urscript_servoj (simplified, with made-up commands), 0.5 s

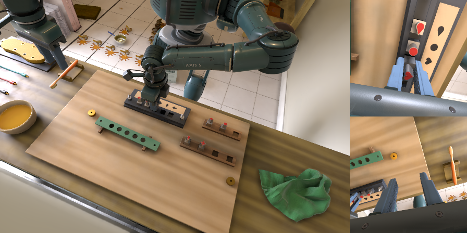R joints 109 26 -94 71 -75 99 -135, 543 -150 1085, 0 0 -100, 0 -100 0, 40. L joints 102 31 -109 107 97 -75 -11, 426 104 917, 0 0 -100, -99 -11 0, 18. Torso joints 372. Base. Camera 774 316 1486, -50 -19 -84, -46 88 8
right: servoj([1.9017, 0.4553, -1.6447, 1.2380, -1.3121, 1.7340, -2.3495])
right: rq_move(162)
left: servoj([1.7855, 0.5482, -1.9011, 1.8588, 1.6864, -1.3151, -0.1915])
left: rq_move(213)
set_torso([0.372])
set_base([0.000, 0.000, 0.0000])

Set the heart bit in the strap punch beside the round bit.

left: servoj([1.7614, 0.5412, -1.9126, 1.8511, 1.6627, -1.2999, -0.1849])
left: rq_move(227)
